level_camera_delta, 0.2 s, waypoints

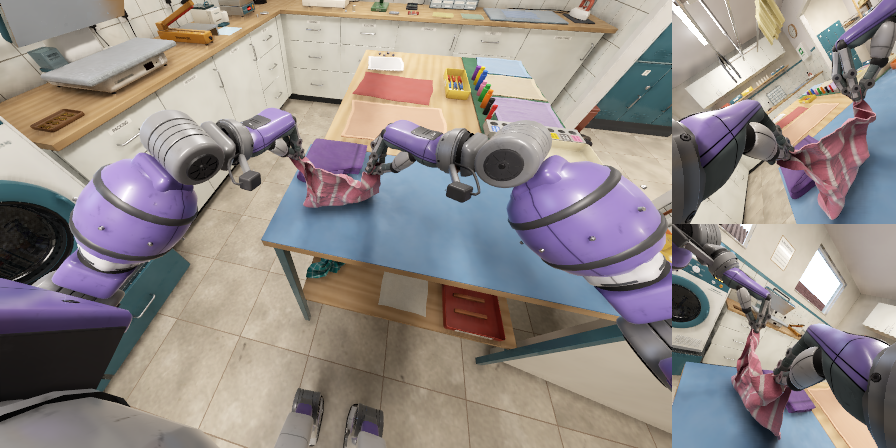R 77 294 361, -40 86 30, -59 -50 64, 0, tips 15 43 124, 23 50 126, 4 50 125, -13 47 122. L -80 288 398, 26 87 43, -46 50 -74, 0, tips 12 -43 125, 22 -48 125, 1 -50 127, -13 -47 122. Base. Camera 500, 0 80 60, 100 0 0

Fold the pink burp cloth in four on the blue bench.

R520480500500501500500t503525488i496483492m501493496r500501500 L510485505502500498501t505471487i497516492m503511493 B500500500
